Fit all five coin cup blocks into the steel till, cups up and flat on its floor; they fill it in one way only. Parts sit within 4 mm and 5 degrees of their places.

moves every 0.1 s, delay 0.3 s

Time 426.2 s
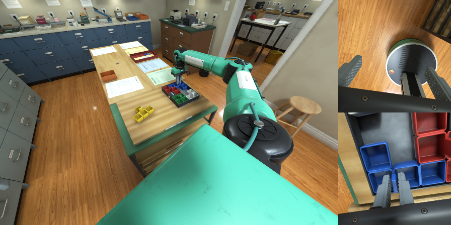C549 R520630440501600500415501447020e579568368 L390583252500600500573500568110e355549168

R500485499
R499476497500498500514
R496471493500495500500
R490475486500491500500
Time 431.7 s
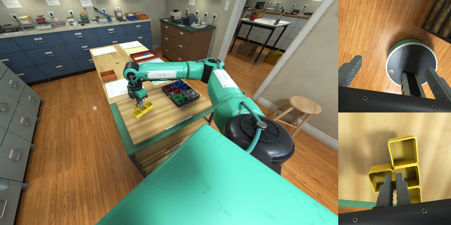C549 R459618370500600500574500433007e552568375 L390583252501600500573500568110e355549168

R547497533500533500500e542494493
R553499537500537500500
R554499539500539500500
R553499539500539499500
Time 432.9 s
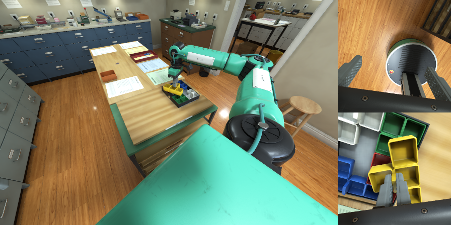C549 R517614412500600499440499420007e595562361 L390583252500600500573500568110e355549168

R518511512500514500500
R507513504
R502512500
R500507499
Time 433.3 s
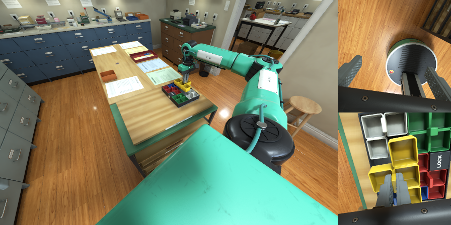C549 R530616422500600500416500445007e599562359 L390583252500600500573500568110e354549168

R499501499501500500500
hold
R500498498
R500499498
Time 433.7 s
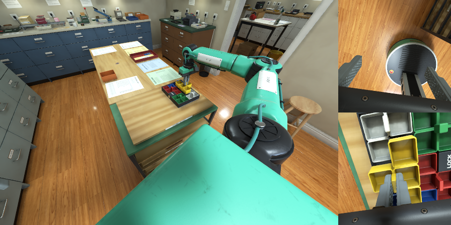C549 R531620423501600500416500446007e599562359 L390583252500600500573500568110e355549168

R500501497
R500502496500501500500
R501503496
R501504497
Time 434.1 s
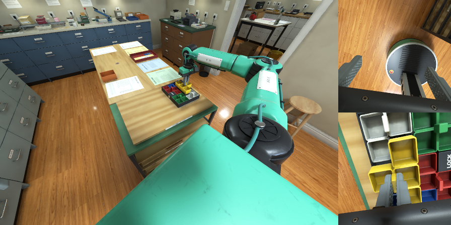C549 R531621422501600500416501447007e599562358 L390583252500600500573500568110e355549168

R501505499
R500505499
R500504499
R500504499
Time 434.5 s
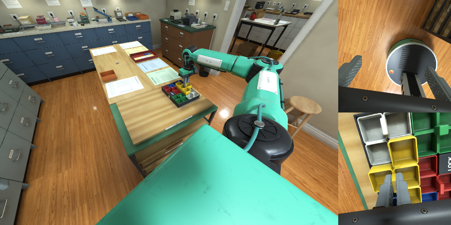C549 R531623422501600500415501447007e599563358 L390583252500600500573500568110e355549168

R500504499
R500504499
R500504498
R500505498
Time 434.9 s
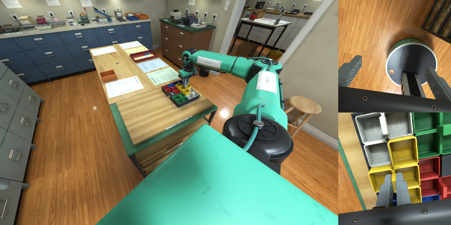C549 R531625422501600500415501447007e599563358 L390583252500600500573500568110e355549168

R500505499
R500504499
R500504499
R500504499
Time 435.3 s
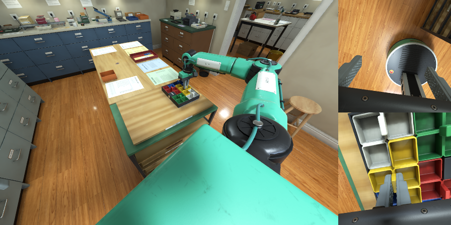C549 R531628422501600500415501447007e599564358 L390583252500600500573500568110e355549168

R500504499
hold
hold
R500500499499500500500
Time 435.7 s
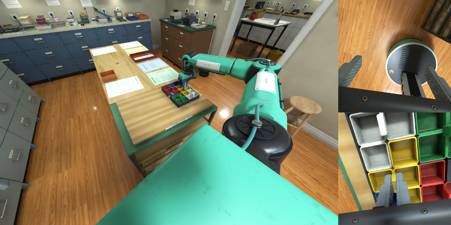C549 R531630422500600500415501447007e599564358 L390583252500600500573500568110e355549169

hold
hold
R500499499500500500500
hold
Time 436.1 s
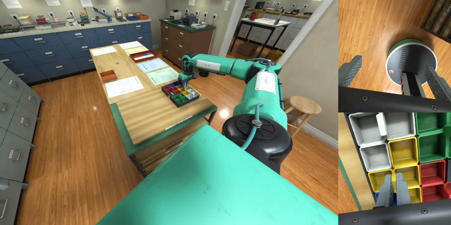C549 R531630422500600500415500447007e599564358 L390583252500600500573500568110e354549169

hold
hold
R500499499500500500513
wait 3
R500497499500500500506
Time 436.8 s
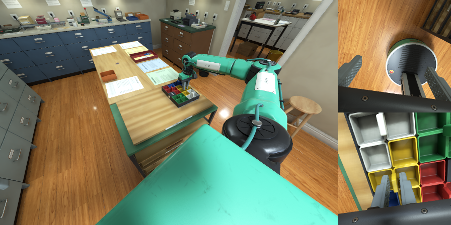C549 R531630422500600500415500447020e599564358 L390583252500600500573500568110e355549168

R500489499
R501478499500500500514
R504463500
R510452503500500500540
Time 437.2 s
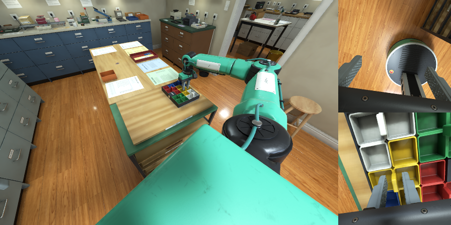C549 R531629422500600500415500447026e599564358 L390583252500600500573500568110e355549168

R524449509500500500540
R539454515500500500540
R552469521500500500530
R558484524
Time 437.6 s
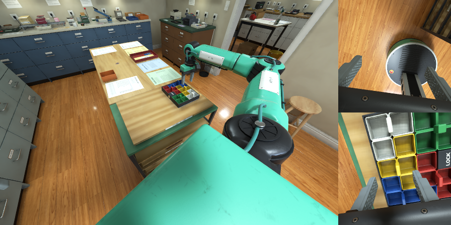C549 R536611424500600500415500447080e601561357 L390583252500600500573500568110e355549168

R558494524
R553498521
R539499515
R524499509501500499500
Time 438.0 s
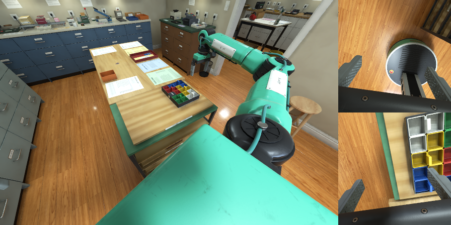C549 R555603432500600500415499447110e605560354 L390583252500600500573500568110e354549168

R510499504
hold
R500498499
hold
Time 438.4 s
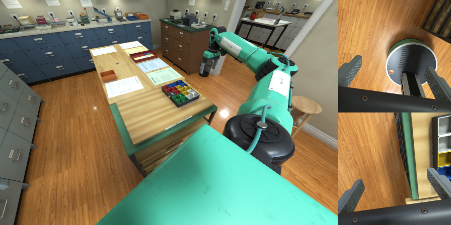C549 R570603438500600500415500448110e606559353 L390583252500600500573500568110e354549168

hold
hold
R499498498
hold
R499498498
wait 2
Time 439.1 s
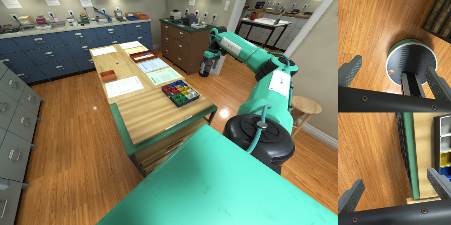C549 R570603438500600500415500447110e606559353 L390583252500600500573500568110e354549168

hold
hold
hold
hold
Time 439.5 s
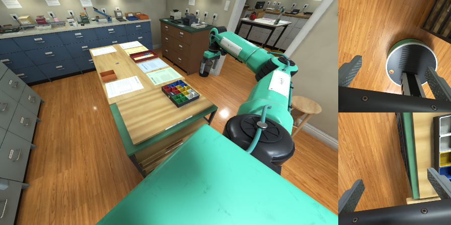C549 R570603438500600500415500448110e606559353 L390583252500600500573500568110e354549168

hold
hold
hold
hold
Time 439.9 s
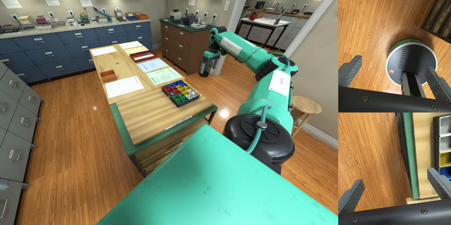C549 R570603438500600500415500447110e606559353 L390583252500600500573500568110e354549168

done
